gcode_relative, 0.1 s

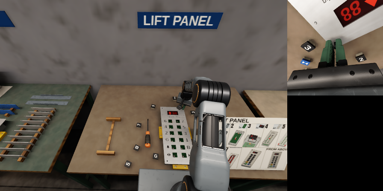R 597 -81 63, 0 -1 -100, 37 93 0, 8. Base. Camera 21 170 758, 70 3 -72, 4 -100 0

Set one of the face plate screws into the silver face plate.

G91 G1 X-0.3 Y0.1 Z-2.4 A0.0 B0.0 C0.0 S0.0
